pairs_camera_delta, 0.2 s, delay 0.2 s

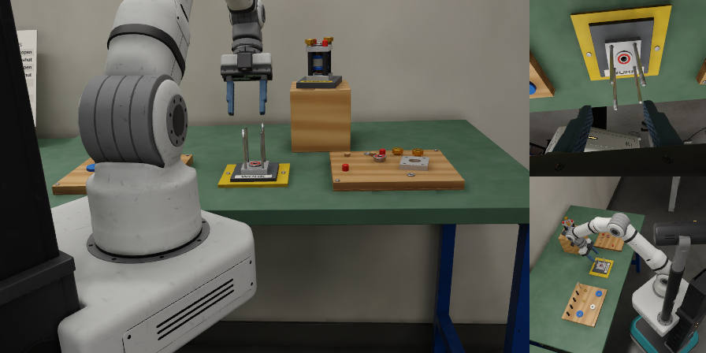R -40 -149 1143, 0 98 -19, 100 -1 -9, 58. Base. Camera 383, -4 -94 -33

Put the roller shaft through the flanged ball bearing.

position x=-104 y=-27 z=+36 rotation rx=+16.8 ry=-0.3 rz=-1.6 grip=-36 | base forward=+0 left=+0 turn_left=+0.0
